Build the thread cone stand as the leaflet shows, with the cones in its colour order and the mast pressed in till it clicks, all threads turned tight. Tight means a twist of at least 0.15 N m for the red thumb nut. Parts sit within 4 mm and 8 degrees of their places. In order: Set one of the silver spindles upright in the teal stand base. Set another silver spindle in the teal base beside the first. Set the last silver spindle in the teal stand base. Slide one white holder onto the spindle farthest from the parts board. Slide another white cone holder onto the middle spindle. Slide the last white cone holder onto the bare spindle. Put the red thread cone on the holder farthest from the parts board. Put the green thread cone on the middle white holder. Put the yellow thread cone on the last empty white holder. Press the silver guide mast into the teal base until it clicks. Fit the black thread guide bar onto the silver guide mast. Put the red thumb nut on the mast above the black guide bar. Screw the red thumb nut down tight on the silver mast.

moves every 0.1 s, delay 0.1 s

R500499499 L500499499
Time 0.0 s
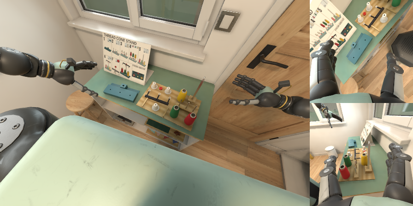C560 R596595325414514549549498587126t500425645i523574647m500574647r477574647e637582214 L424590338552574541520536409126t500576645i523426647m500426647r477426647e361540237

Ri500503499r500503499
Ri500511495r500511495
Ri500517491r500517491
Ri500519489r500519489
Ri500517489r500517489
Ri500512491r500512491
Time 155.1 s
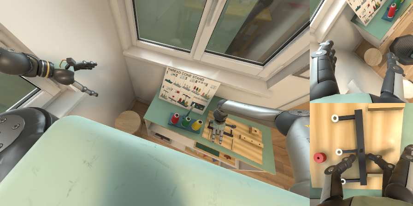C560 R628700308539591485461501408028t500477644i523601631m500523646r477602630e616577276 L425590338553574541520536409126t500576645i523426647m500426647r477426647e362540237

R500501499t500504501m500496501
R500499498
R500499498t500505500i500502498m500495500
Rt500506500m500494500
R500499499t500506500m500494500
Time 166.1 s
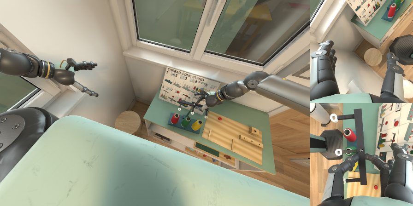C560 R571644332460590515531498595012t500485644i523578645m500515646r477578645e634555260 L424590338552575541520536409126t500576645i523426647m500426647r477426647e362539237

Rt500503499m500494498
Rt500499500m500501500
R501497498
R501491498t500499500
R502483499500499500500t500499500m500500499
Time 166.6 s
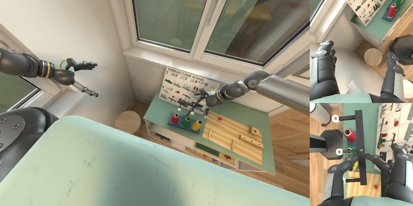C560 R571643332460590514530498595016t500483645i523578645m500517647r477578645e634555260 L424590338552575541520536409126t500576645i523426647m500426647r477426647e362539237

R511478500500496498500t500497500m500502500
R520478499499491496500t500493500i500510495m500506500r500510495
R529484499499487495500t500490500i500517491m500510500r500514492
R535490499499485494500t500490500i500516490m500509500r500514492
R535496497499484493500i500513491r500513491
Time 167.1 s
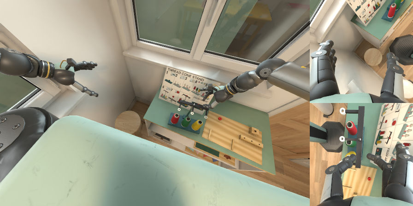C560 R581634332464593508516498599029t500476645i523589639m500523646r477587640e634548260 L424590338552574541520536409126t500576645i523426647m500426647r477426647e362539237

R533500494500483492500i500509493r500510493
R531504492501483492500i500508494r500508494e497488504
R531506491501483492500i500505496r500506496
R530508491501484493500r500504497
R530513491501484493500
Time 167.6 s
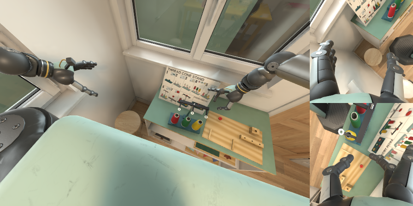C560 R599635329476597499483497599038t500471645i523602630m500527647r477601630e633541262 L424590338552575541520536409126t500576645i523426647m500426647r477426647e362539237

R532521493501483492500r500501499
R533528495502483492500
R533534498502485494500
R531539500502488495500e496513510
R529543502502489495500
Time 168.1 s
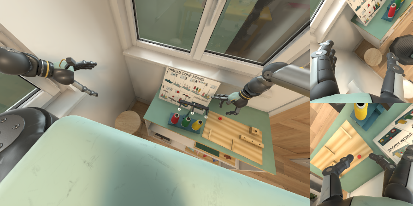C560 R619652326490599496453499588039t500471645i523603629m500527647r477603629e632546264 L424590338552575541520536409126t500576645i523426647m500426647r477426647e361539237

R526544504502491496500
R524546506503492496500
R523547507503493497500
R522545507502494497500
R520541507502495497500
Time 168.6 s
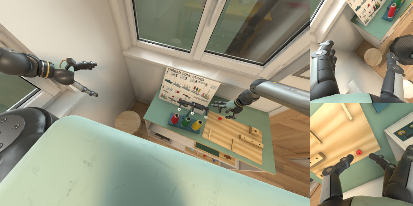C560 R631675329496600497440500580039t500471645i523602629m500527647r477603629e627557270 L424590338552575541520536409126t500576645i523426647m500426647r477426647e361539237

R517536505502495498500
R513529503502496499500
R510520502502498499500
R507513501501499499500
R503506500501499499500
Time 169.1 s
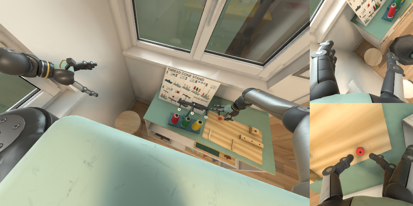C560 R640691332499600500435500576039t500471645i523602629m500527647r477603629e617572277 L424590338552575541520536409126t500576645i523426647m500426647r477426647e361539237

hold
hold
hold
hold
R501509498
R502518497500500499500
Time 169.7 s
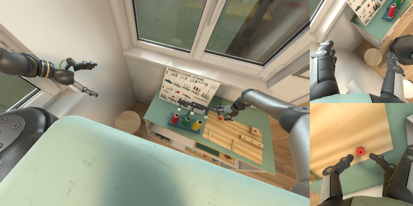C560 R640692333500600500434500575039t500471645i523602629m500527647r477603629e615574277 L424590338552575541520536409126t500576645i523426647m500426647r477426647e361539237

R501519497
R501513499
R500506499
hold
hold
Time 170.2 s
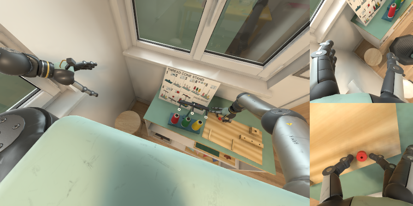C560 R641700332501600500434500575038t500471645i523602629m500527646r477603629e609582279 L424590338552575541520536409126t500576645i523426647m500426647r477426647e362539237

R500500498
hold
Rt500503500m500497500
R500500499500501500500t500504500m500495500
hold
R499499498500499500500t500504500m500495500
Rt500504500m500495500
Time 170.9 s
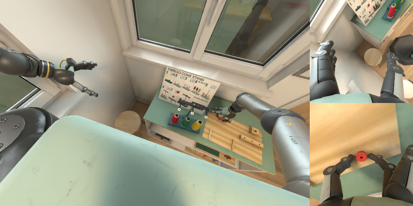C560 R641700333501600500435500576033t500474645i523602629m500524646r477603629e608582279 L424590338552574541520536409126t500576645i523426647m500426647r477426647e362539237

R500500499500500500500t500504500
Rt500504500m500496500
Rt500500501m500499500
Rt500503499i500499501m500495498r500498501
R500500498t500506498i500496503m500490497r500494505
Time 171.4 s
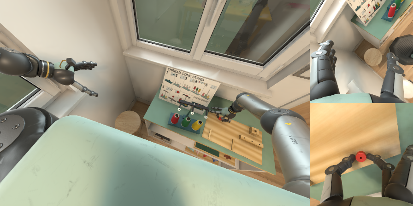C560 R641700333501600500434501575026t500477645i523602629m500520647r477603629e608582279 L424590338552574541520536409126t500576645i523426647m500426647r477426647e362539237

Rt500508497i500493506m500487495r500494505
Ri500493505m500488496r500494505
R500494499t500508497i500494505r500494505
R500485499t500508498i500494505r500493505
R498475498501498500500i500493504r500493504
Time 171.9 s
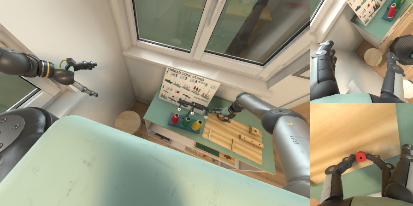C560 R640699332501600500434501575023t500478644i523595636m500518646r477595635e609581279 L424590338552575541520536409126t500576645i523426647m500426647r477426647e361539237

R493467495500494501500i500494504r500493504
R487459495500491501500i500495503r500493504
R482455495500489500500i500493504r500493504
R478452497500488500500i500495503r500493504
R475452500499488501500i500496502r500493504
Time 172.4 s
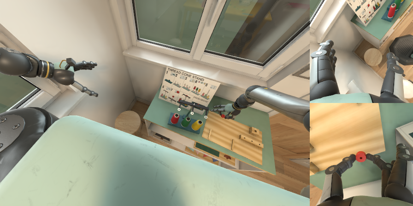C560 R635681331501600501425500567023t500478645i523586641m500518646r477585642e624563272 L424590338552574541520536409126t500576645i523426647m500426647r477426647e361539237

R473454503499489501500i500497501e505470501
R472456505499489501500e500470505
R471457507498489501500i500497501
R470459507498488501500i500496501
R468461507499487501500
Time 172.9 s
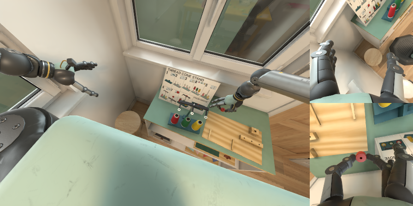C560 R620657333500600499413500549023t500478645i523581644m500518646r477578645e627546271 L424591338552574541520536409126t500576645i523426647m500426647r477426647e361539237

R466461507499487500500
R464465505499486500500
R462469505499484501500e485480513
R460475503499482501500
R462482501500482500500
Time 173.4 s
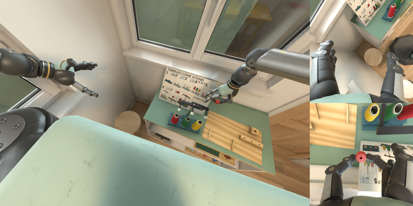C560 R601636337499600498403500524023t500478645i523577645m500518646r477578645e622534275 L424590338552575541520536409126t500576645i523426647m500426647r477426647e361539237

R464489500501482500500
R465495499501482500500
R465500498501483501500
R467504498501484501500
R471506497501485501500e486499512
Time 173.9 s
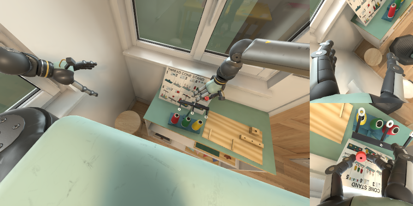C560 R580631338500600499401500490023t500478645i523577645m500518646r477578645e615529281 L425590338552575541520536409126t500576645i523426647m500426647r477426647e362539237

R476505498501488500500
R482504498501491500500
R488504498501494501500
R495501498501497501500
R499500498
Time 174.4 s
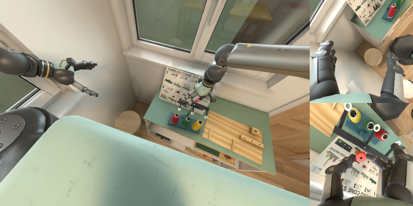C560 R568634338500600500405500469023t500478645i523577645m500518646r477578645e610530286 L425590338552574541520536409126t500576645i523426647m500426647r477426647e362539237

hold
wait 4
R501499499
hold
R501499499500499500500
R502499498
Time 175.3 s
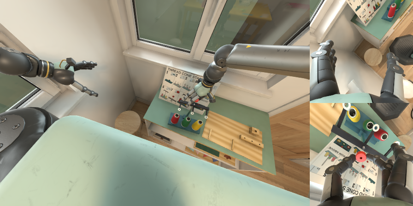C560 R567634338500600500405500469023t500478645i523577645m500518646r477578645e610530286 L425590338552575541520536409126t500576645i523426647m500426647r477426647e362539237

hold
hold
hold
R499500494
R497502489
R497504489
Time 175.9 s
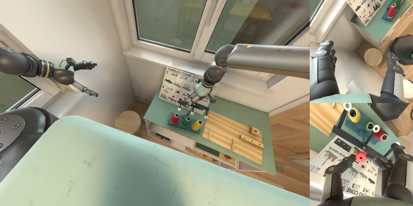C560 R568634337500600500405500468023t500478645i523577645m500518646r477578645e610530286 L425590338552575541520536409126t500576645i523426647m500426647r477426647e362539237

R499504492
R500502495
hold
hold
R501500498
R501501498
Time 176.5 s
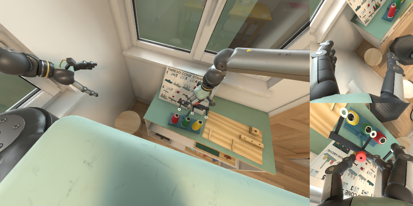C560 R566636334500600500405500468023t500478645i523577645m500518646r477578645e612531285 L425590338552575541520536409126t500576645i523426647m500426647r477426647e362539237

R501502498500501499500
R501503499
R501503499500500500500
R500502499
R501502498
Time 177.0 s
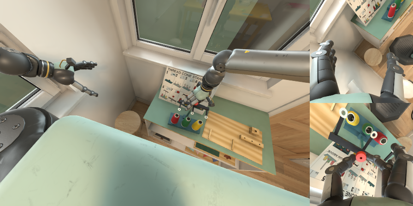C560 R567638333500600500405500468023t500478645i523577645m500518646r477578645e611532286 L425590338552575541520536409126t500576645i523426647m500426647r477426647e362539237

R501504498
R500499499
hold
hold
hold
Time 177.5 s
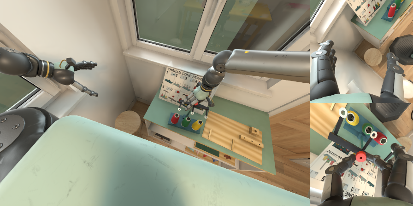C560 R567638334500600500405500468023t500478645i523577645m500518646r477578645e611532286 L425590338552574541520536409126t500576645i523426647m500426647r477426647e362539237

hold
hold
R501501499
hold
R501501499
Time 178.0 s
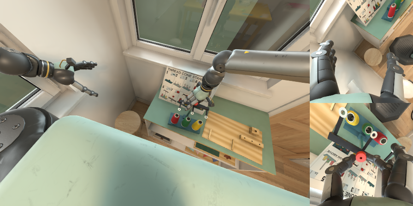C560 R567638334500600500405500468023t500478645i523577645m500518646r477578645e611532286 L425590338552574541520536409126t500576645i523426647m500426647r477426647e362539237

R500501499
hold
hold
R500501498
hold
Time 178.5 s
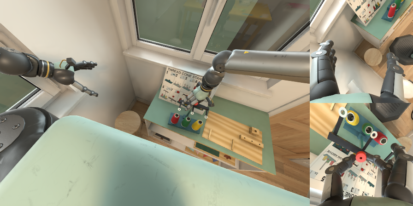C560 R567638334500600500405500468023t500478645i523577645m500518646r477578645e611532286 L425590338552574541520536409126t500576645i523426647m500426647r477426647e362539237

hold
Rt500509497m500490497
R500501498
R501501498
hold
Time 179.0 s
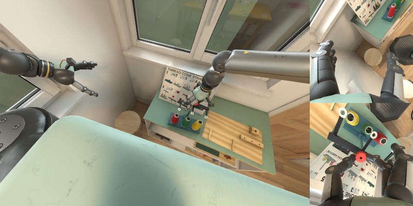C560 R566638333500600500405500468023t500478644i523577645m500518646r477578645e611532286 L425590338552574541520536409126t500576645i523426647m500426647r477426647e362539237

R502501498
hold
hold
hold
R501500500
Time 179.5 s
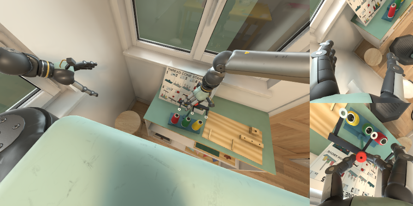C560 R567638333500600500405500468023t500479644i523577645m500519646r477578645e612532286 L425590338552574541520536409126t500576645i523426647m500426647r477426647e362539237

hold
R501501500
R500501500
hold
R500501499
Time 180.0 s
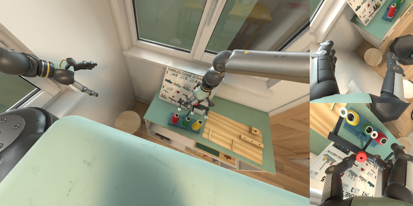C560 R567638334500600500405500468023t500479644i523577645m500519646r477578645e611532286 L425590338552574541520536409126t500576645i523426647m500426647r477426647e362539237

hold
hold
R500502498
R501504498
R501506498
R501499499
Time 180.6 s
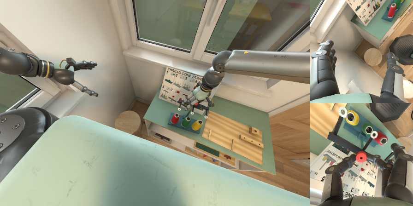C560 R567639334500600500405500468022t500479644i523577645m500519646r477578645e611533286 L425590338552574541520536409126t500576645i523426647m500426647r477426647e362539237

hold
Rt500507498m500487496
hold
hold
hold
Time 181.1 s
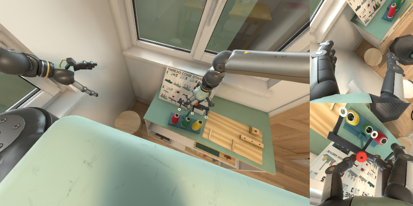C560 R567638334500600500405500468023t500479644i523577645m500519646r477578645e611533286 L425590338552575541520536409126t500576645i523426647m500426647r477426647e362539237

R501500499500520500500
R500500499500540500500t500506498m500489497
R501499499500547500500m500490497
R502499500500548500500t500505498m500491497e503509499
R501500499500548500500t500505499e501504500
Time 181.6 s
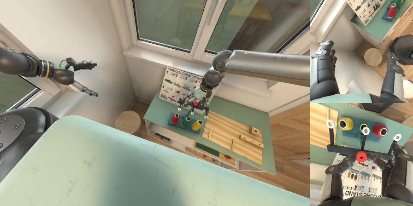C560 R567638334500600500401500516023t500479644i523577645m500520646r477578645e613536285 L425590338552574541520536409126t500576645i523426647m500426647r477426647e362539237

R500500499500549500500t500504499e499500501
R501500499500548500500i500501500m500491498
R501500500500548500500e499500501
R501500499500548500500e498495501
R501500499500548500500i500501500r500501499
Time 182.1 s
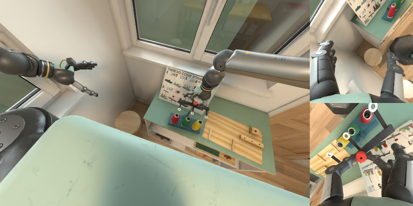C560 R567638334500600500453500588023t500479644i523578645m500519646r477578645e613538285 L425590338552574541520536409126t500576645i523426647m500426647r477426647e362539237

R501500499500548500500
R501500499500544500500e503508499
R501500498500528500500
hold
R501500499500501500500
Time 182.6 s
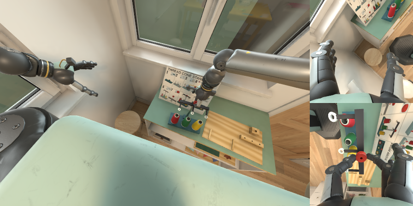C560 R567638334500600500529500596023t500479644i523579644m500519647r477579645e614539285 L425590338552575541520536409126t500576645i523426647m500426647r477426647e362539237

hold
Rt500503499m500494498
R501500499500499500500t500501500m500498500
R501500499500495500500t500499500m500501500
R500500498500476500500
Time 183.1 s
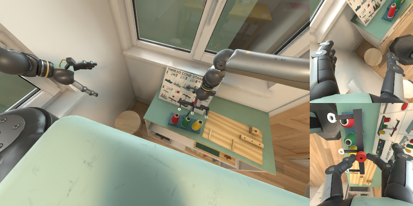C560 R567638334500600500530500596024t500478644i523579645m500519647r477579645e614540285 L425590338552574541520536409126t500576645i523426647m500426647r477426647e362539237

R500499498500457501500t500499500m500501500
R500499499501450501500t500499500m500501500e497488501
R500500499501449500500t500497500m500503500
R500499498500447500500t500496500m500504500
R501500498500448500500t500497500i500506497m500504500r500506497e495489502
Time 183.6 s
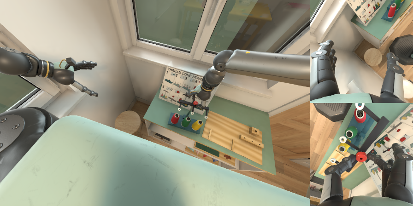C560 R567638334500600500457500590028t500476645i523579645m500522647r477579644e612535285 L425590338552574541520536409126t500576645i523426647m500426647r477426647e362539237

R501499499501449500500i500513493r500513493
R500499499500448500500i500514492r500514492
R500499499500448500500i500513491r500513491e493488503
R501500498500448501500i500512491r500512491
R501499499500447501500i500509493r500509493e493487502
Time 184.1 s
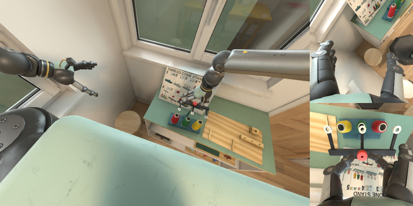C560 R567638334500600500401501514034t500474645i523593637m500526647r477592637e609529286 L425590338552575541520536409126t500576645i523426647m500426647r477426647e362539237

R501500499501448500500t500499500i500506495
R500499499501448500500r500503497e496495501
R501499498500448500500
R501499499500448500500i500501499e499501501
R500499499501448500500
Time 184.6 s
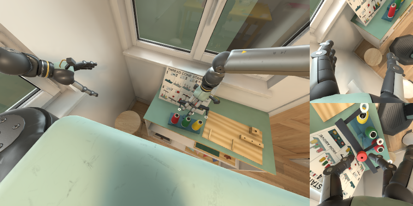C560 R567638334500600500435500424035t500473645i523602630m500526647r477601630e607524287 L425590338552575541520536409126t500576645i523426647m500426647r477426647e362539237

R501500498500448501500e501503500
R501499499500447500500
R501500499500447500500e499501501
R500499499501449500500
R500500498500448501500e501502500
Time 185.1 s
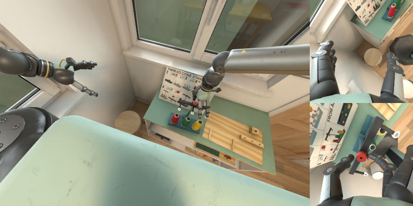C560 R567638334500600500528500404035t500473645i523602629m500526647r477602629e607524287 L425590338552575541520536409126t500576645i523426647m500426647r477426647e362539237

R500499498500448501500e501502500
R501500498500448500500e501501500
R501499499501447500500e499500501
R500499499501447500500e501502500
R501499499500448500500
